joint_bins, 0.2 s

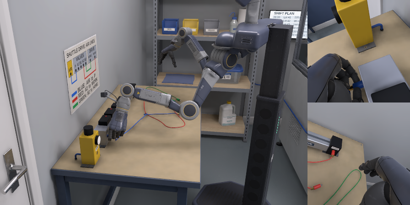R joints -50 59 41 95 -42 -97 -10, 544 -62 227, 0 0 -100, 100 0 0, 96, tips 15 -12 123, 21 106 124, 4 106 125, -13 107 122, -28 104 102. L joints 59 44 -35 66 -4 -88 96, 464 613 35, 35 -1 -94, 46 -87 18, 0, tips 14 -37 105, 18 -59 108, 6 -45 63, -10 -43 55, -22 -42 51. Torso joints 628. Base. Camera -366 1553 725, 49 -78 -38, -85 -53 0

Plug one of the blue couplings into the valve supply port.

128 128 128 129 128 128 128 255 128 128 128 128 128 128 128 128 128 128 128 128 128 128 128 132 123 127 136 127 130 122 0 128 128 128 128 128 128 128 128 128 128 128 128 128 128 128 128 128 128 128
